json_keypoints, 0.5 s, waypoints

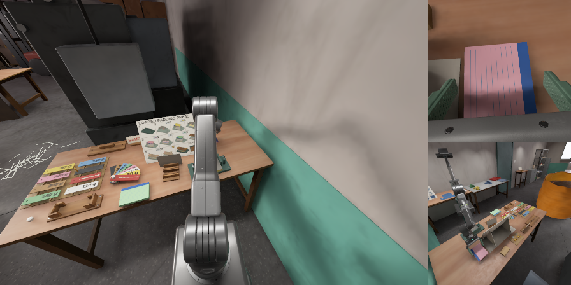R 849 -66 78, 62 15 -77, 22 -97 0, 110. Base. Camera -82 -9 763, 76 -7 -64, -10 -100 0
{"arm": {"points": [774.5, -84.1, 170.6, 834.2, -3.2, 78.4, 863.4, -129.8, 77.7]}, "base": [0.0, 0.0, 0.000]}

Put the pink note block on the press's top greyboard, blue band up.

{"arm": {"points": [781.4, -79.3, 133.7, 841.3, 1.6, 41.5, 870.5, -125.1, 40.9]}}
